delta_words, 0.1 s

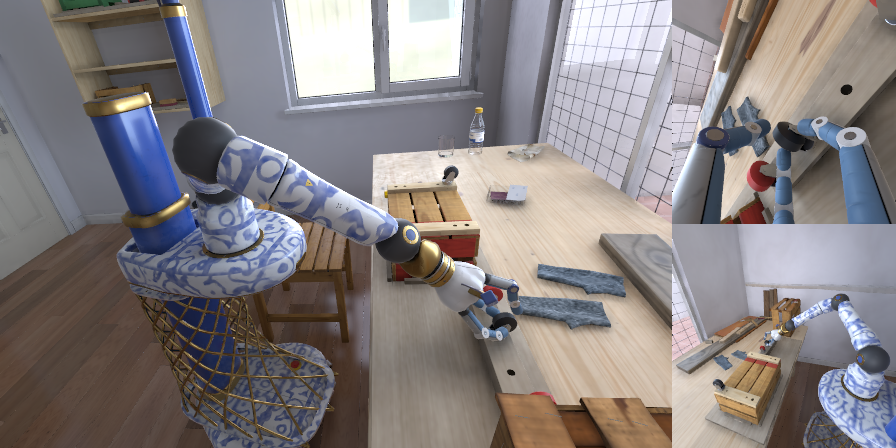R 254 479 475, 73 68 -7, -67 74 7, 35, tips 0 -26 146, 23 13 145, -22 12 146. Base. Camera 1333, -5 48 88, 99 10 0

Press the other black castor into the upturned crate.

R right 5 down 4 tipaway 0 close 9t500506498i493496497m508496497 B500500500
